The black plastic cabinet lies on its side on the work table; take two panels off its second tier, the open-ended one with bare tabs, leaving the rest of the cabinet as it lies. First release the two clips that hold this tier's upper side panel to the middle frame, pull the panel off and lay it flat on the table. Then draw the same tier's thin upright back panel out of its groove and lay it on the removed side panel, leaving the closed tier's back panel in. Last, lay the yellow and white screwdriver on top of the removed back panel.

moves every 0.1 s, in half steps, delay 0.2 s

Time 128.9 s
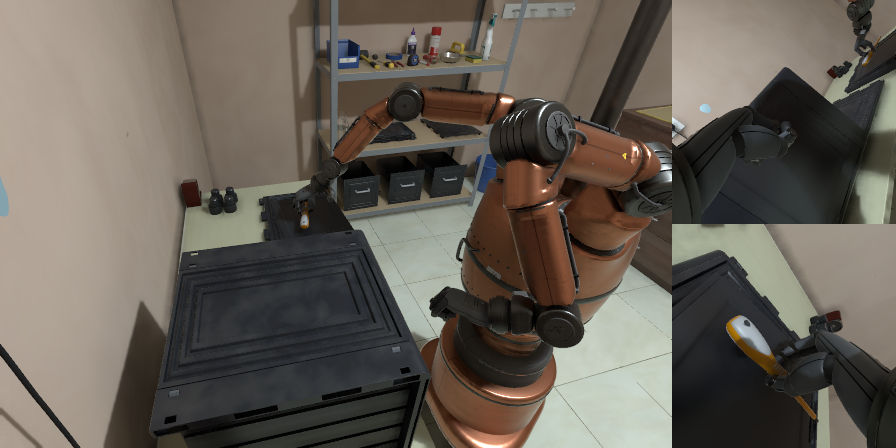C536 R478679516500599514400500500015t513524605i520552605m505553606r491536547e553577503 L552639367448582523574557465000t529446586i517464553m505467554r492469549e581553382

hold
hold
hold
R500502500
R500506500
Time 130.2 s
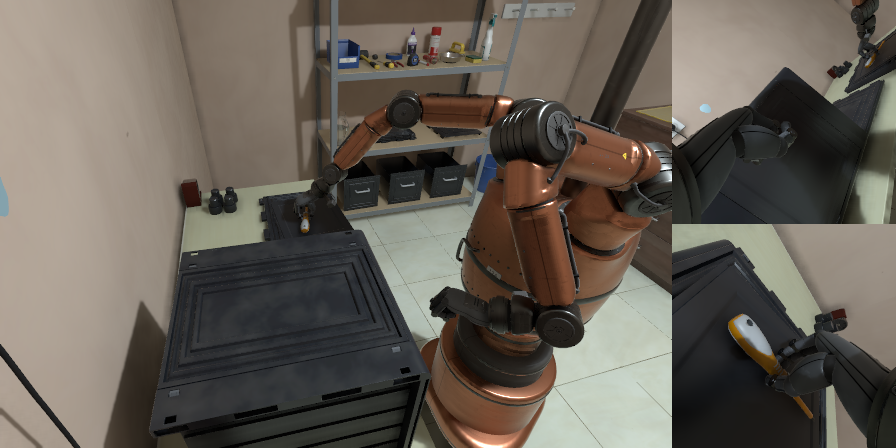C536 R478684516500599514400500500015t513524605i520552605m505553606r491536547e553581504 L552639367448582523574557465000t529446586i517464553m505467554r492469549e581553382

R500496500t500505499i500498500m500497499
R500478500500502500500t500499500i500501500m500501500
R502458501t500497500i499503500m500503500
R504442501t500495500i499505500m500505500
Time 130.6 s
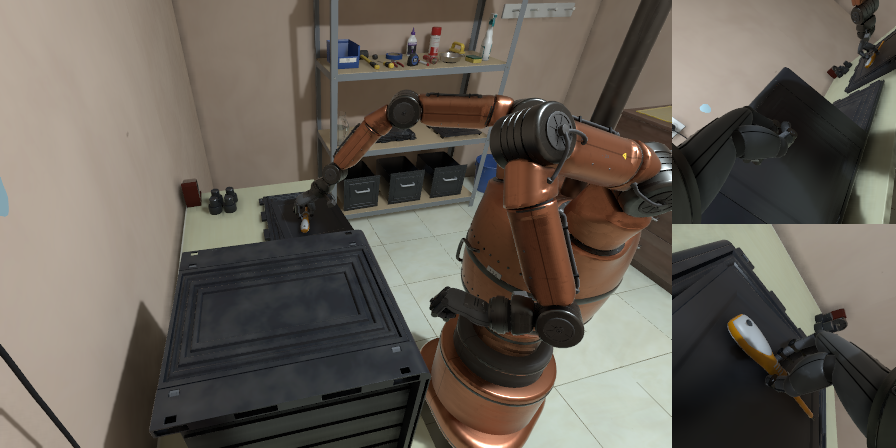C536 R478683516500599514400500500016t513524605i520552606m505553606r491536547e553581504 L552639367448582523574557465000t529446586i517464553m505467554r492469549e581553382

R509438504t500488499i500513499m500513499r500499503
R522440512t500490499m500511499r500498505
R538448522t500494500i500508500m500507500r500498506
R559454536t500499500m500502500r500499505
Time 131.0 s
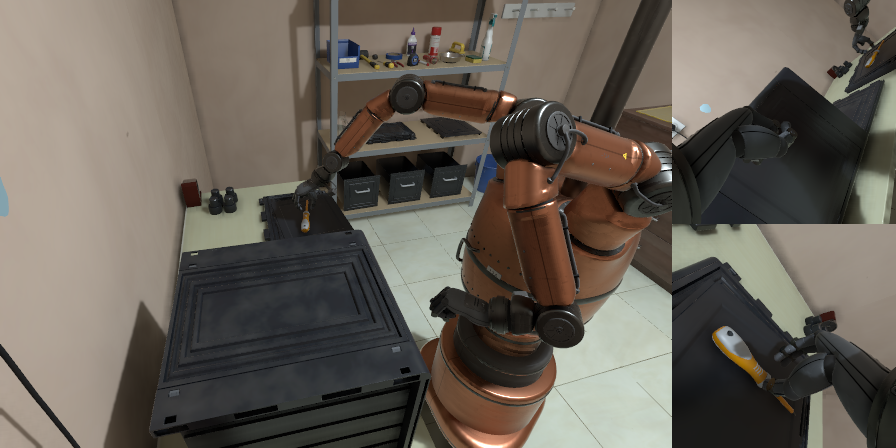C536 R479671517500599514400500501033t513516605i520561605m505562605r491536549e554571503 L552639366448582524574557465000t529446586i517464553m505467554r492469549e581553382

R575456545
R584456551r500500502e555434573
R582456549
R577460545
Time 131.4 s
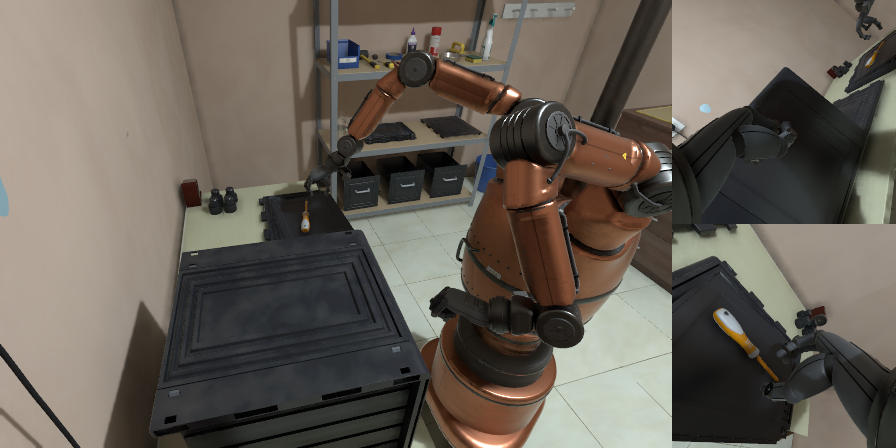C536 R492661525500599514400500501041t513513605i519566606m505566605r491534554e561556513 L552639367448582524574557465000t529446586i517464553m505467554r492469549e581553382

R568464539
R552472530
R536482522
R520492511
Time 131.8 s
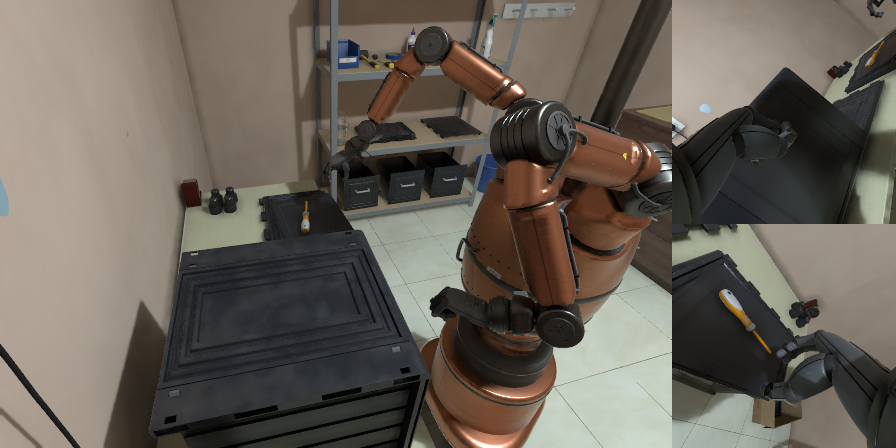C536 R508653534500599514400500500040t513513605i519566606m505566605r491534555e573544525 L552639366448582524574557465000t529446586i517464553m505467554r492469549e581553382

hold
hold
hold
hold
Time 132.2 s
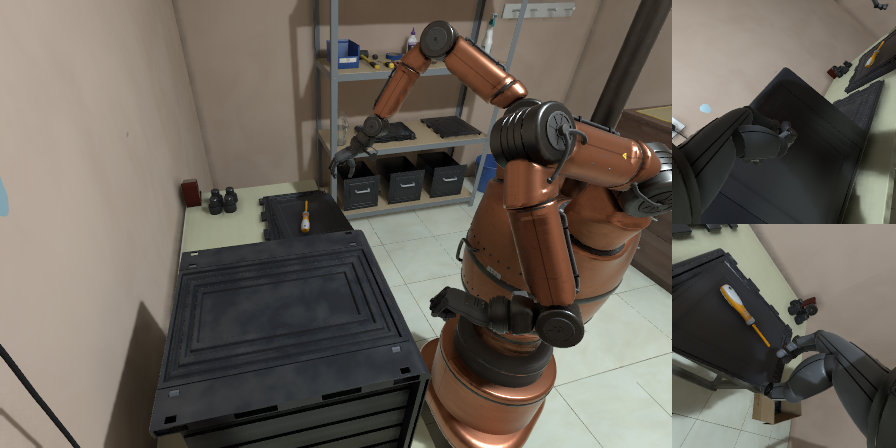C536 R511651536500599514400500500040t513513605i519566606m505566605r491534555e577541528 L552639367448582523574557465000t529446586i517464553m505467554r492469549e581553382

hold
hold
hold
hold
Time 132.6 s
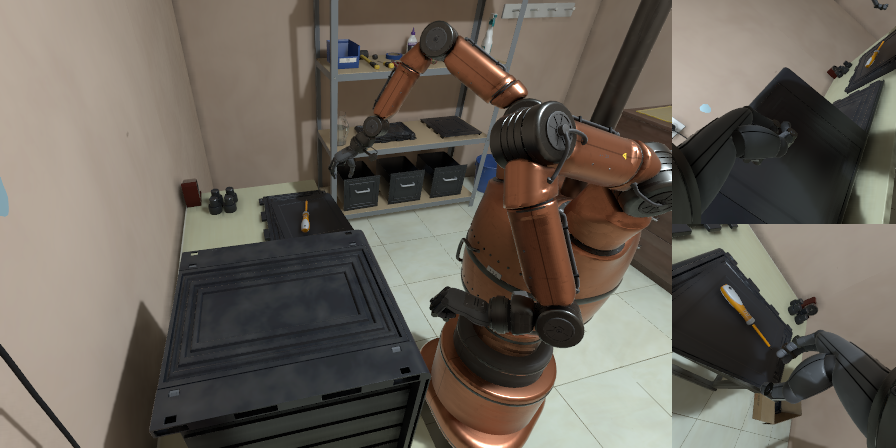C536 R511652536500599514400500500040t513513605i519566606m505566605r491534555e577541528 L552639367448582523574557465000t529446586i517464553m505467554r492469549e581553382

hold
hold
hold
hold
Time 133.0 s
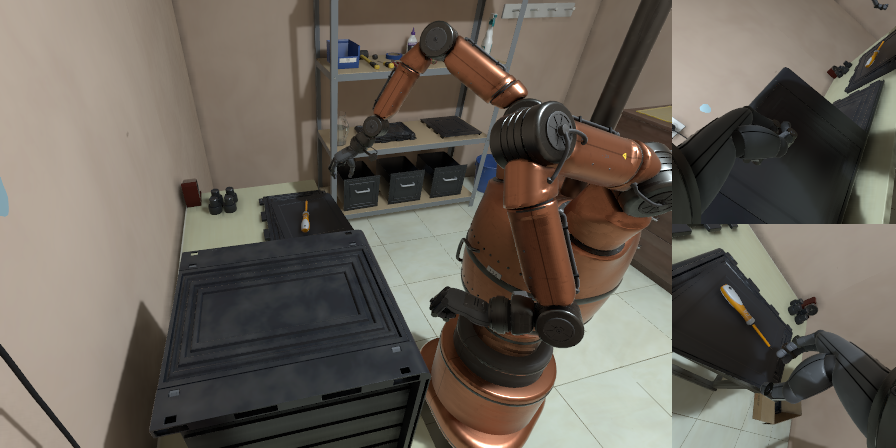C536 R511652535500599514400500500040t513513605i519566606m505566605r491534555e577541528 L552639367448582523574557465000t529446586i517464553m505467554r492469549e581553382

done
